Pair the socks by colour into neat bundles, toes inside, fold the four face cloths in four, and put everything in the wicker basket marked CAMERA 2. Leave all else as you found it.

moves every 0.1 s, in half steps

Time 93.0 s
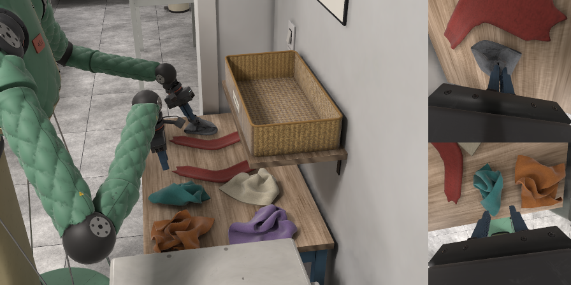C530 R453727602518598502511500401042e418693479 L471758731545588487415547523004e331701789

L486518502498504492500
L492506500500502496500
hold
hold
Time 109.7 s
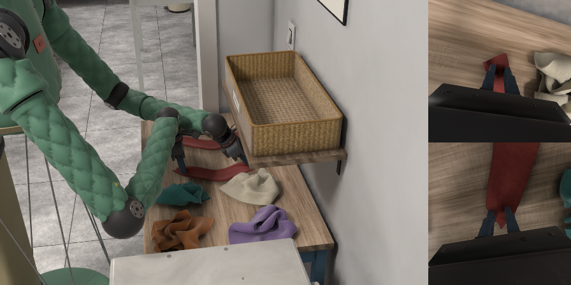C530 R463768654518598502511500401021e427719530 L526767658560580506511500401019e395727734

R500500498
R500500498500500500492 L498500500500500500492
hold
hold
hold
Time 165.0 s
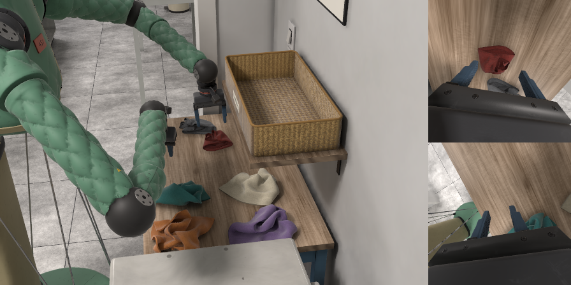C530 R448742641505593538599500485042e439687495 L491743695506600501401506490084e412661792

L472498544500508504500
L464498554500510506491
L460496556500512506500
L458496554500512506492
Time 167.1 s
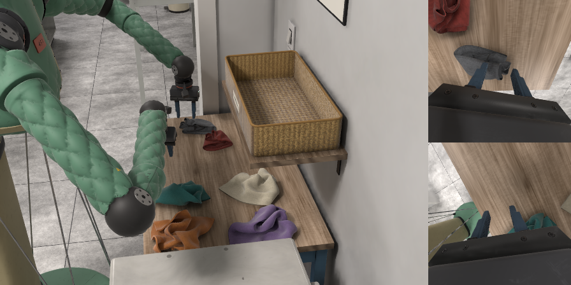C530 R448741641506593537599500485042e439687494 L465751726500600500401500515052e380656809

Le484544488
Le484544488
Le484544486
Le484544486
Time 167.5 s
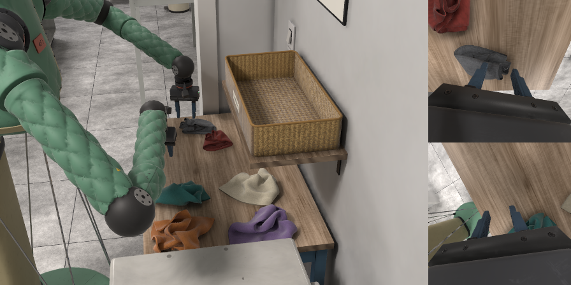C530 R448741641505593537599500485042e439687494 L466751726500600500401500515052e375664808

Le484546484
Le482548482
Le482548480
Le482550478
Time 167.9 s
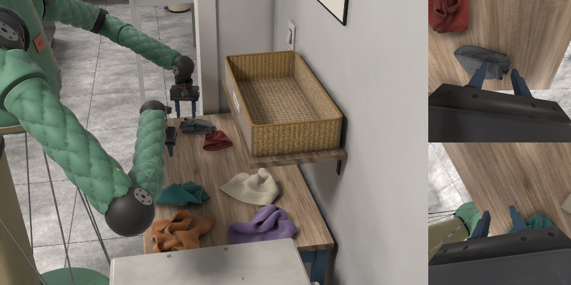C530 R448741641506593538599500485042e439687494 L466751726500600500401500515052e370673805

Le482552476
Le482554474
Le482554472
Le482554470
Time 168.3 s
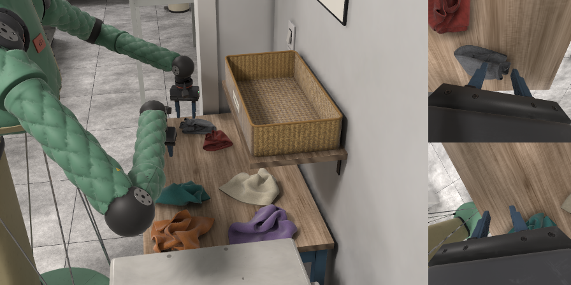C530 R448742641505593537599500485042e439687494 L466751726500600500401500515052e365683801

Le482556466
Le482558464
Le482560460
Le484560458
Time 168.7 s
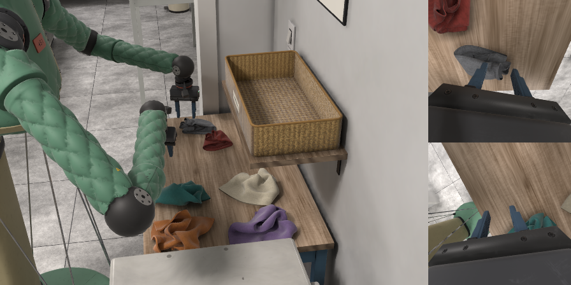C530 R448741641505593537599500485042e439687494 L466751726500600500401500515052e359694794

Le484560454
L498498498e484562450
Le486560448
Le486560444
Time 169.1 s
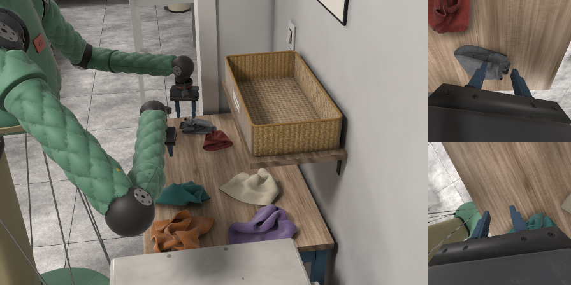C530 R448741641505593537599500485042e440687495 L465751726500600500401500515052e354706785

Le490552448
hold
hold
hold
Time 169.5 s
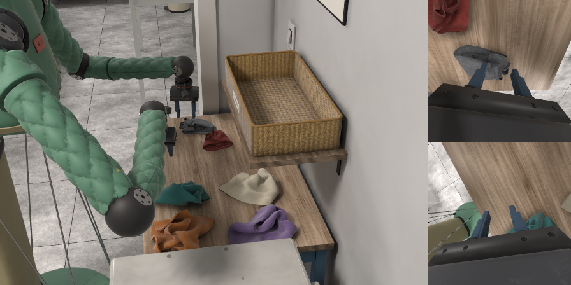C530 R448741641505593538599500485042e440687495 L465752726500600500401500515052e352712779

hold
L492504506500500496500
L486512514500498492503
L478520524498498488500e458496506
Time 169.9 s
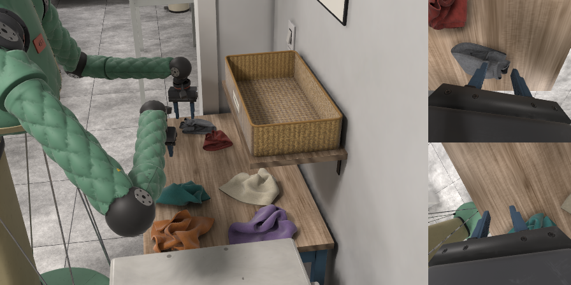C530 R448741641505593538599500485042e440687495 L464754728504600500401504514055e349711780

L476526526498498486504
L482528520498498488500
L490524510500498490500
L498522502500500494500
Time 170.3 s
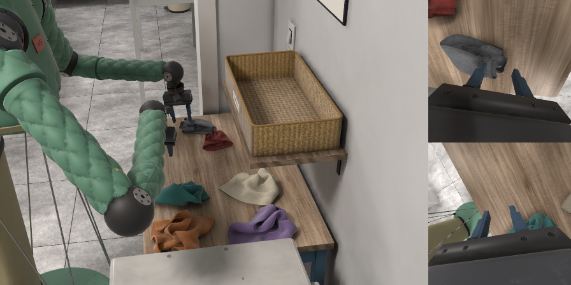C530 R448741641506593537599500485042e439687495 L461760732512599499402512513056e339710781

L500520500
L498520500
L498516498
L498510498
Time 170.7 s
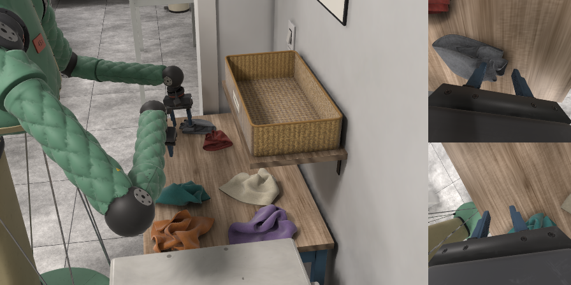C530 R448741641505593537599500485042e440687495 L461764732512599498402512513056e338711781

L498506498
hold
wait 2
L500498498500500500496
L500498498500500498488
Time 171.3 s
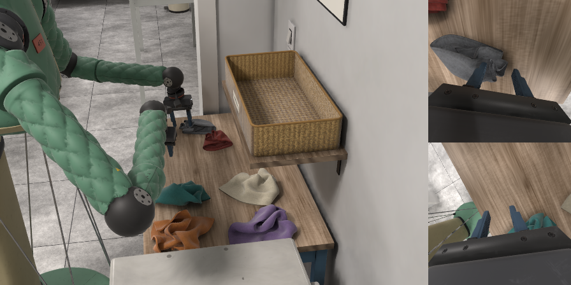C530 R448741641505593537599500485042e440687495 L461765732512599498402512513056e338711780

L500498498
L500496498500500498490
L502496498500500496500
L502498498500500496492
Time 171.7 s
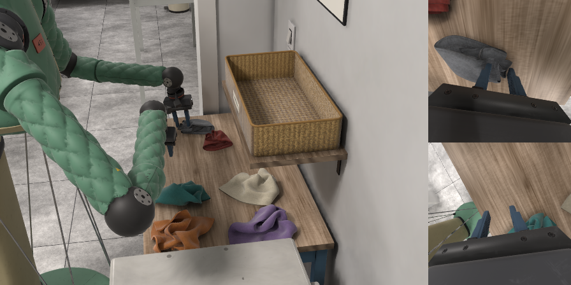C530 R448741641506593537599500485042e440687495 L462765732514599498402514513036e337711780

L502498498
L502496498500500498492
L500496498500500496500
L500496498500500496492
